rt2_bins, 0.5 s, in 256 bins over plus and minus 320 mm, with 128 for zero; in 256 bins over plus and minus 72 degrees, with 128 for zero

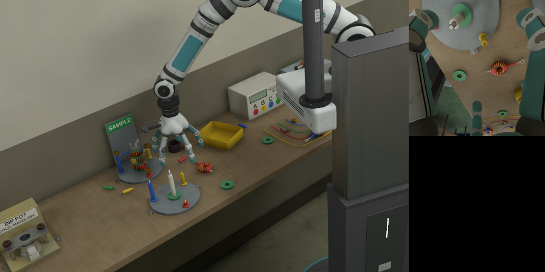R 268 556 170, 0 0 -100, 64 -77 0, 150, tips 0 -82 147, 80 -26 147, 49 68 147, -49 68 147, -80 -26 147. Base. Camera -1180 730 1078, 84 -16 -51, -27 -95 -14

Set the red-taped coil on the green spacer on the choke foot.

0 143 111 120 128 128 95 66 128 132 128 121 130 128 124 122 128 132 122 128 135 130 128 128 128 128
